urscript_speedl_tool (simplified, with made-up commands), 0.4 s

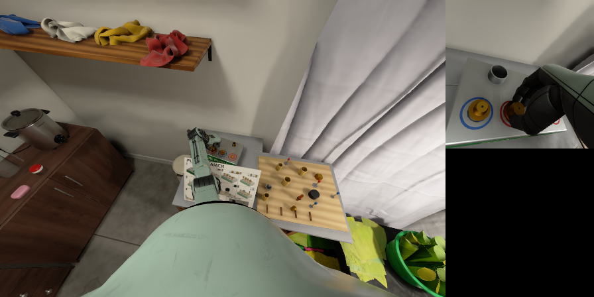R -56 856 652, 0 100 1, 77 0 64, 26, tips 18 33 148, 31 77 150, 8 78 149, -13 52 67. Base. Camera 1747, 2 80 60, 100 -2 0

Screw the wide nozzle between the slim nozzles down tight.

speedl(in_tool([0.001, 0.001, -0.001, 0.00, 0.01, 0.50]), a=5)
rq_move(230)
set_thumb([0.000, 0.000, 0.000])
set_index([0.000, 0.000, 0.000])
set_middle([0.000, 0.000, 0.000])
set_ring([0.000, 0.000, 0.000])
set_base([0.000, 0.000, 0.000])
